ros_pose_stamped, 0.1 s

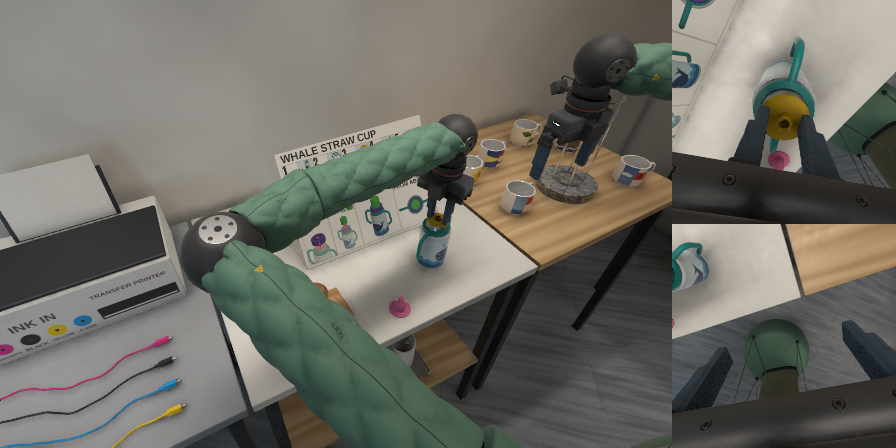R 600 -202 296, 0 0 -100, 0 -100 0, 110. L 699 -3 151, 0 0 -100, -89 -45 0, 30. Base. Camera 148 457 744, 70 -25 -67, -37 -93 -3
right_pose: {position: {x: 0.5996, y: -0.2020, z: 0.2958}, orientation: {x: 1.000, y: 0.000, z: -0.001, w: 0.000}}
right_gripper: {position: 0.1100}
left_pose: {position: {x: 0.6990, y: -0.0026, z: 0.1510}, orientation: {x: -0.850, y: 0.526, z: 0.000, w: 0.000}}
left_gripper: {position: 0.0297}
base: {forward: 0.0000, left: 0.0000, turn_left: 0.000}

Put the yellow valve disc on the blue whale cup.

right_pose: {position: {x: 0.6000, y: -0.2020, z: 0.2957}, orientation: {x: 1.000, y: 0.000, z: -0.001, w: 0.001}}
left_pose: {position: {x: 0.6988, y: 0.0028, z: 0.1680}, orientation: {x: -0.858, y: 0.513, z: 0.001, w: 0.000}}
base: {forward: 0.0001, left: -0.0001, turn_left: 0.000}
